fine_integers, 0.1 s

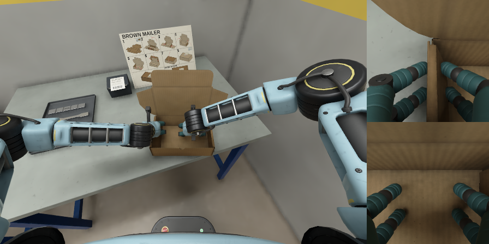R 506 -38 876, 44 0 -90, 1 -100 0, 62, tips 19 -39 131, 19 39 131, -19 40 131, -19 -38 131. L 519 136 895, 67 0 -74, 1 -100 0, 11, tips 19 21 129, 19 -6 129, -19 -6 129, -19 30 131. Base. Head 0 52. Camera 127 2 1435, 61 0 -79, 0 -100 0
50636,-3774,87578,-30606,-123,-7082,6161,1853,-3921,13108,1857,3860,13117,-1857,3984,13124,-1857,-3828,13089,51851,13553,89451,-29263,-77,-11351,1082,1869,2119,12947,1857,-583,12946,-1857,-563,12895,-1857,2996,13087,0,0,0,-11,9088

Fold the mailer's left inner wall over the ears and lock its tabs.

50566,-3869,86831,-30566,-109,-7057,6158,1854,-3938,13130,1857,3803,13132,-1857,3814,13217,-1857,-3903,13125,51677,13338,88830,-28918,-85,-12231,0,1869,1219,12648,1857,917,12146,-1857,737,12195,-1857,2496,12987,-1,-3,2,-7,9086
